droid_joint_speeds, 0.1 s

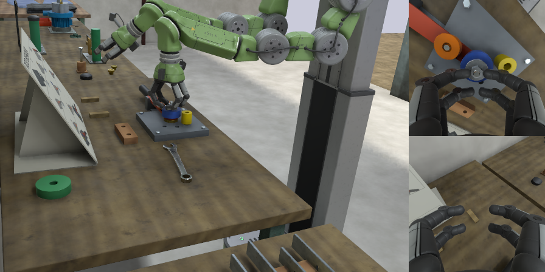R joints -3 1 77 29 125 83 -72, 706 -284 1060, 58 -46 -67, -62 -79 0, 39, tips 19 -27 130, 18 28 130, -18 27 130, -18 -28 130. L joints -20 15 60 30 48 -132 15, 568 16 960, 0 0 -100, -59 81 0, 19, tips 18 17 131, 18 -18 131, -18 -11 131, -18 11 131. Torso joints 760. Base. Camera 1017 1225 1424, -40 -83 -39, -91 41 7

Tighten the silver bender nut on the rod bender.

[0.00, 0.00, 0.00, 0.00, 0.00, 0.00, 0.00, 0.69, 0.000, 0.000, 0.000, 0.000, 0.000, 0.000, 0.000, 0.000, 0.000, 0.000, 0.000, 0.000, -0.01, 0.03, -0.15, 0.17, 0.05, -0.04, -0.96, 0.85, 0.000, 0.000, 0.000, 0.000, 0.000, 0.000, 0.000, 0.014, 0.000, 0.000, -0.014, 0.000, 0.000, 0.000, 0.000, 0.00]
